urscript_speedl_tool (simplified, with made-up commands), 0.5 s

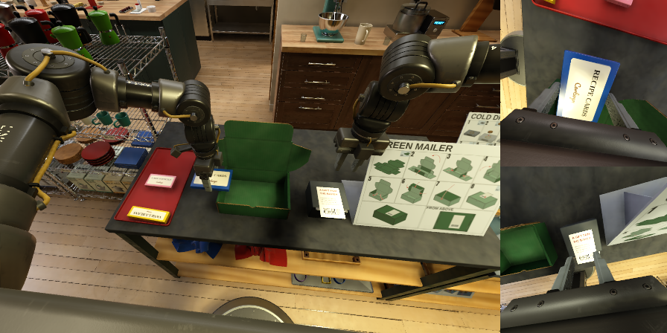R 275 438 369, 0 100 0, 99 0 -10, 35. L -131 543 410, -1 100 0, 11 0 99, 84. Base. Camera 659, 0 77 64, 100 0 0

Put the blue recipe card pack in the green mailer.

right: speedl(in_tool([0.000, 0.000, 0.000, 0.00, 0.00, 0.00]), a=5)
right: rq_move(173)
left: speedl(in_tool([-0.257, 0.013, 0.012, 0.00, 0.00, 0.00]), a=5)
left: rq_move(83)
set_base([0.000, 0.000, 0.000])
